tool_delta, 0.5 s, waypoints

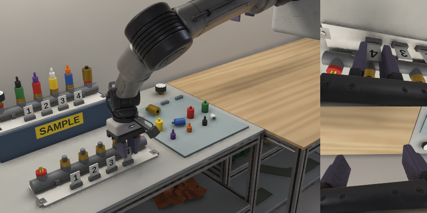R 311 371 1536, 0 100 0, -66 0 -75, 94. L -98 611 968, 0 100 0, -78 0 -63, 25. Base. Camera 1428, 0 44 90, 100 1 0

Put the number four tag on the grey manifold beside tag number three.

R500500500 L500500511500500500475 B500500500
